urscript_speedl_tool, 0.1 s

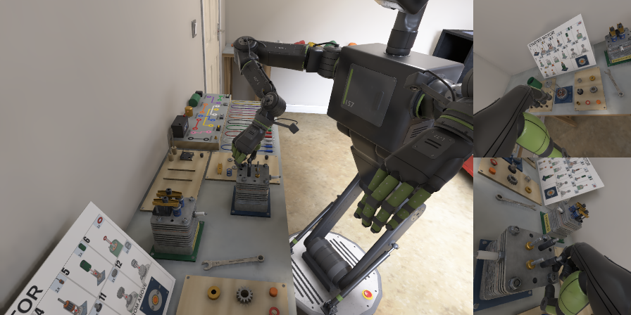R 38 538 745, -15 98 10, -65 -3 -76, 13, tips 17 27 106, 17 66 108, 7 44 74, -10 40 66, -21 39 60. L 259 312 330, 0 100 0, 90 0 43, 96, tips 15 12 123, 21 -106 124, 4 -106 125, -13 -107 122, -28 -104 102. Base. Camera 652, 1 56 83, 100 -2 0

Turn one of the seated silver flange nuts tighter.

speedl(in_tool([-0.003, 0.003, 0.001, -0.25, 0.08, -1.44]), a=5) # right
rq_move(221) # right
set_thumb([0.000, 0.000, 0.000]) # right
set_index([0.000, 0.000, 0.000]) # right
set_middle([0.000, 0.000, 0.000]) # right
set_ring([0.000, 0.000, 0.000]) # right
set_little([0.000, 0.000, 0.000]) # right
speedl(in_tool([0.000, 0.000, 0.000, 0.00, 0.00, 0.00]), a=5) # left
rq_move(0) # left
set_thumb([0.000, 0.000, 0.000]) # left
set_index([0.000, 0.000, 0.000]) # left
set_middle([0.000, 0.000, 0.000]) # left
set_ring([0.000, 0.000, 0.000]) # left
set_little([0.000, 0.000, 0.000]) # left
set_base([0.000, 0.000, 0.00])
